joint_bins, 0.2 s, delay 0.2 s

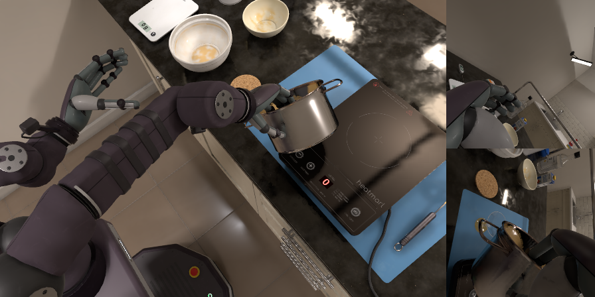R joints -69 49 -48 83 -9 36 -18, 670 26 220, 28 -53 -80, 72 66 -19, 0, tips 16 30 139, 21 45 140, 4 45 138, -12 47 137, -28 64 121. L joints -6 -33 12 146 59 -43 23, 462 263 364, 96 -29 -4, -29 -96 -2, 114, tips 15 24 137, 21 -109 141, 4 -109 141, -13 -110 136, -28 -111 118. Torso joints 522. Camera 440 -222 895, 14 40 -91, 79 -59 -14

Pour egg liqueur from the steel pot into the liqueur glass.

128 128 128 128 128 128 128 0 128 128 128 128 128 128 128 128 128 128 128 128 128 128 128 128 128 128 128 128 128 128 255 128 128 128 128 128 128 128 128 128 128 128 128 128 128 128 128
